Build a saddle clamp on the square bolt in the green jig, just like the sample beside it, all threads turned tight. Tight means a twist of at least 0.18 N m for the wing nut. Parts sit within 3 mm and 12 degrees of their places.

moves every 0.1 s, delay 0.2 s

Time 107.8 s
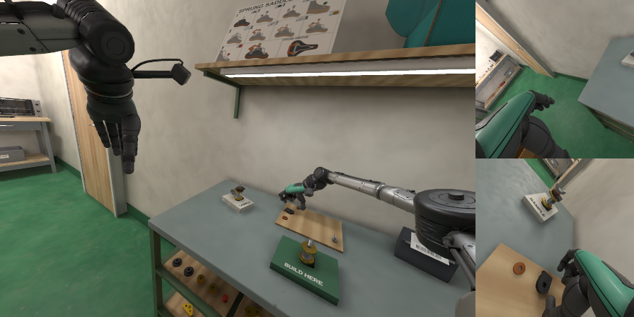C515 R566599409512598515425499566030t516516607i516578608m506544574r490540566l479539560e593538307 L442532330500600501552500415096t515512623i521394624m504394625r487393622l472396602e412518243

R501501500
hold
hold
hold
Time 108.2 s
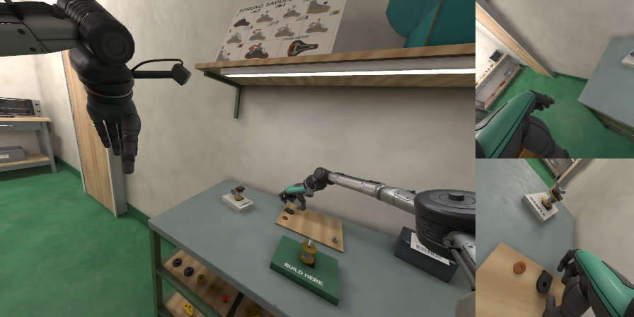C515 R567600409512598515425499566030t516516607i516578608m506544574r490540566l479539560e593539307 L442532330500600501552500415096t515512623i521394624m504394625r487393622l472396602e412518243

R499509500
R498518500500501500500
R498516500
R499509500
R500504500
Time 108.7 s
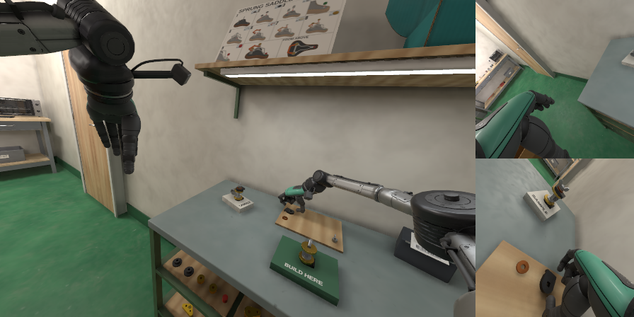C515 R566604409512598515425499566030t516516607i516578608m506544574r490540566l479539560e593540308 L442532330500600501552500415096t515512623i521394624m504394625r487393622l472396602e412518243

R500504499
hold
hold
hold
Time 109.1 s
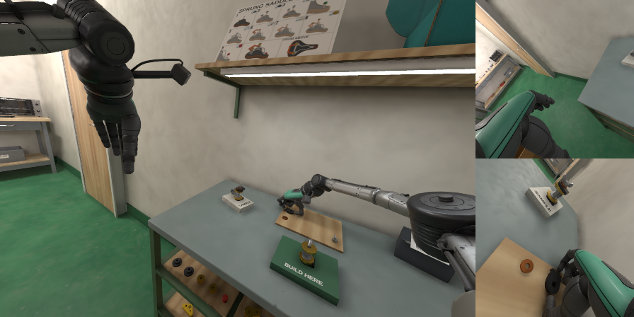C515 R566607409512598515425499567030t516516607i516578608m506544574r490540566l479539560e592540308 L442532330500600501552500415096t515512623i521394624m504394625r487393622l472396602e412518243

Rt501504499i501496500
hold
Rt500504499
Rt500504500i500495500
Ri500495500
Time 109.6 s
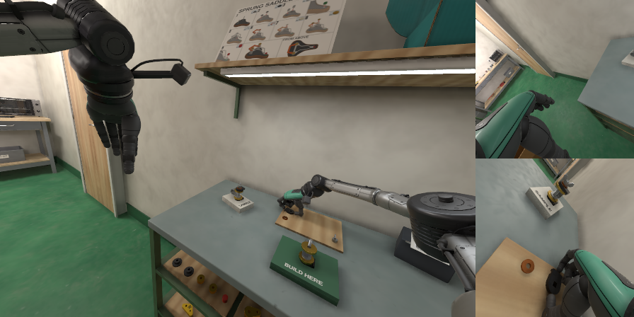C515 R566607409512598515425499567026t517519607i517575608m506544574r490540566l479539560e592540308 L442532330500600501552500415096t515512623i521394624m504394625r487393622l472396602e412518243

Rt500499500i500499499
Rt500507498i501493497m500500498r500500499l500501499
Rt501515495i503485493m500500497r500500497l500500497
Rt502522493i504480491m500500497l501500497
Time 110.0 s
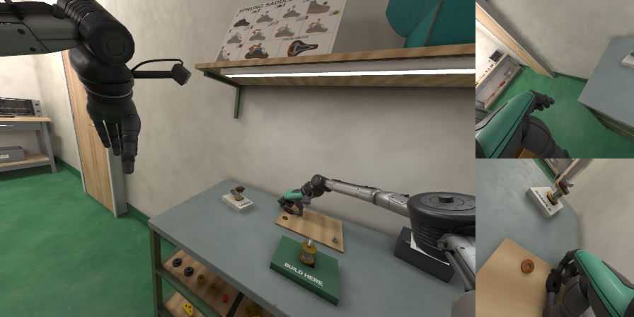C515 R566607409512598515425499567024t516519607i516573608m506544574r490540566l479539560e592540308 L442532330500600501552500415096t515512623i521394624m504394625r487393622l472396602e412518243

Rm500500497r500500497l501500497
Rt502522492i503479490m500500497r500500497l501501497
Rm500500497
Rm500500497r500500497l500500498
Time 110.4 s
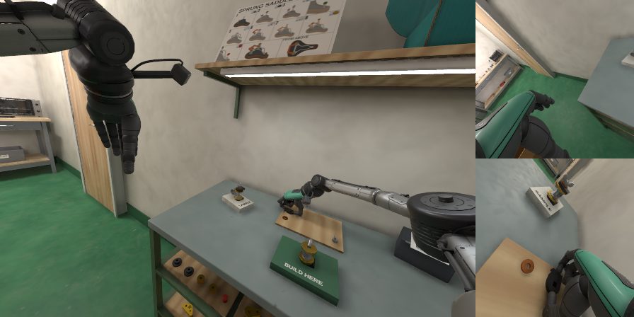C515 R566607409512598515425499567022t516521607i518572607m506544571r490540563l479539556e592540308 L442532330500600501552500415096t515512623i521394624m504394625r487393622l472396602e412518243

Rm500500497r500500497l500500498
hold
Rm500500497r500501498l500501498
R500499500
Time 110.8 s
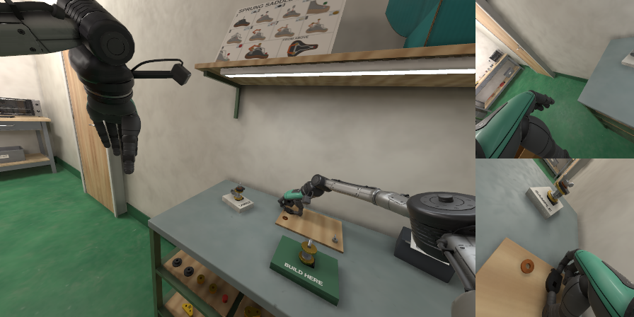C515 R566607409512598515425499567022t517521607i517572607m506544567r491540559l479540554e592540308 L442532330500600501552500415096t515512623i521394624m504394625r487393622l472396602e412518243

R500497500
R500493500m500501498r499501499l500501499
R505489496500496500500
R513486489500488500500
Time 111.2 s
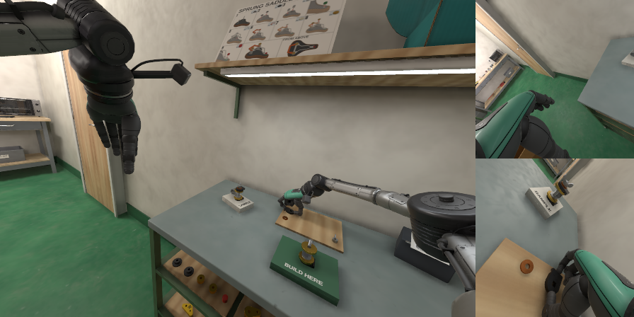C515 R566606409512598515425499566021t517521607i517571607m506544564r490541557l479541552e592540308 L442532330500600501552500415096t515512623i521394624m504394625r487393622l472396602e412518243

R523489481500480500500t501522490r500501499
R531496473500473500500
R528504475500476500500
R516509486499486501500
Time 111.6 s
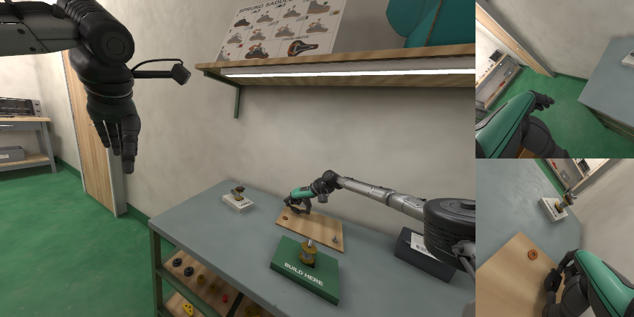C515 R573602404509598518413499549022t517521607i517571607m506545563r490542556l478541551e596541305 L442532330500600501552500415096t515512623i521394624m504394625r487393622l472396602e412518243

R506511495499495500500
R501510498
R500507499t500512496i502489496
Rt500500501i500499500
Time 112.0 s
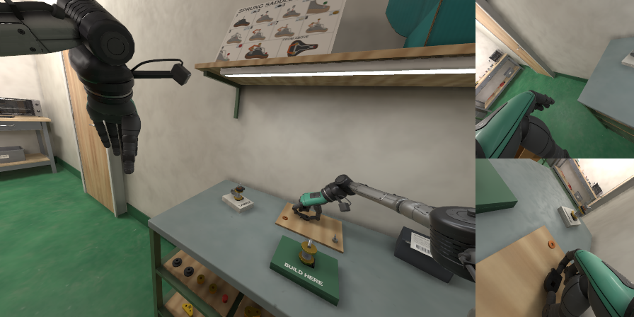C515 R579606398505598519405499532022t517522607i517571607m506545563r490542556l478541551e599544303 L442532330500600501552500415096t515512623i521394624m504394625r487393622l472396602e412518243

Rt500499500i500501500
Rt501498500i500502500
Rt501497500i500502500
Rt500497501i500502500
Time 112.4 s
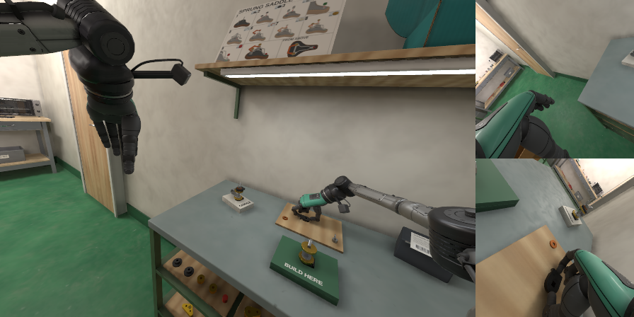C515 R579606399505598519405499532024t517521607i517573608m506545563r490542556l478541551e598544303 L442532330500600501552500415096t515512623i521394624m504394625r487393622l472396602e412518243

Rt498495501i499505500m500499504r500500503l500500502
Rt499497500i499504500m500498507r500499504l500499503
Rm500498508r500497505l501498506
R500500500m500500506r500499506
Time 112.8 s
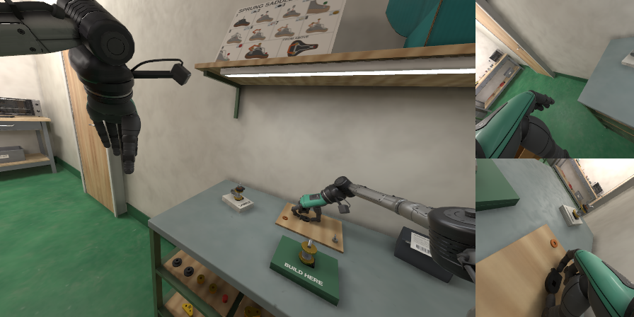C515 R579607399505598519405499532029t516516608i516577608m506544565r490542558l478541552e598544303 L442532330500600501552500415096t515512623i521394624m504394625r487393622l472396602e412518243

Rm500501505l500500503
Rr500501503l500500502
Rr500500502l500500502
hold
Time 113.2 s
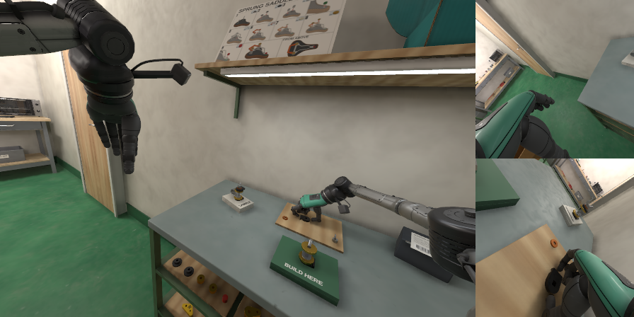C515 R579607399505598519405499532030t516516607i516578608m506544574r490541564l479540558e598544303 L442532330500600501552500415096t515512623i521394624m504394625r487393622l472396602e412518243

hold
Rr500500501
hold
R499499500
hold
Rl500499501
hold
R500499499
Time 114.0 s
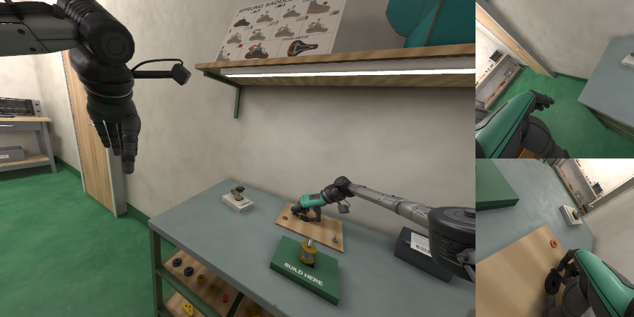C515 R579607399505598519405499532031t516516607i516578608m506544574r490540566l479539560e598544303 L442532330500600501552500415096t515512623i521394624m504394625r487393622l472396602e412518243

R500497499
R500490500
R500483500500503501500
R500486500497516502500
R501494499494530503500
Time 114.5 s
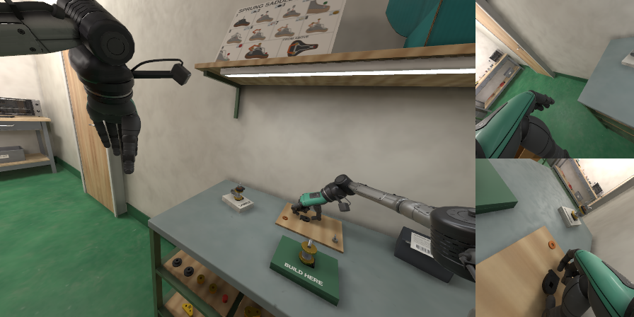C515 R579603399505598519406498534031t516516607i516578608m506544574r490540566l478539560e599544302 L442532330500600501552500415096t515512623i521394624m504394625r487393622l472396602e412518243

R501498499494537504500
R500499500495538505500
R500498500495539506500
R500499500496539507500
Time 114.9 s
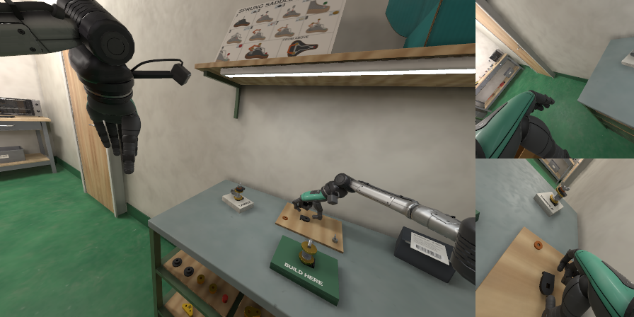C515 R579601398506600506433499575031t516516607i516578608m506544574r490540566l478539560e605547296 L442532330500600501552500415096t515512623i521394624m504394625r487393622l472396602e412518243

R500499500497539507500
R501499499498539507500
R501498499499539507500
R500499499500539508500
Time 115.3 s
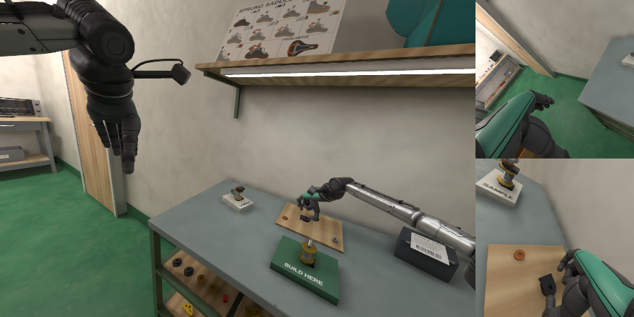C515 R579601398499600499478501598031t516516607i516578608m506544574r490540566l478539560e607550293 L442532330500600501552500415096t515512623i521394624m504394625r487393622l472396602e412518243

R500499500502539508500
R500499500503539507500
R500498499503539507500
R500499499504539506500
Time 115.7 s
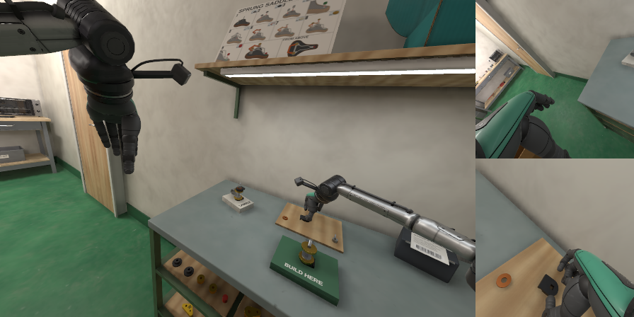C515 R579601397487599505542501591031t516516607i516578608m506544574r490540566l478539560e607550293 L442532330500600501552500415096t515512623i521394624m504394625r487393622l472396602e412518243

R499499499505539505500e489485514
R499499499506539505500
R499499500507539504500e481485519 Le499501500
R499498500507539503500
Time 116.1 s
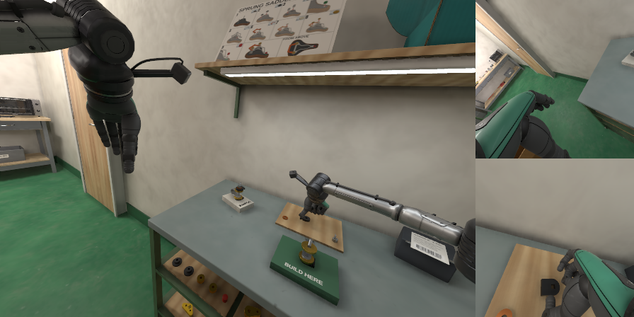C515 R579600397487597519585501553031t516516607i516578608m506544574r490540566l478539560e603544298 L442531330500600500552500415096t515512623i521394624m504394625r487393622l472396602e412518243

R499500499507539502500
R499498500508538501500
R498498500508537499500
R498498500506533499500
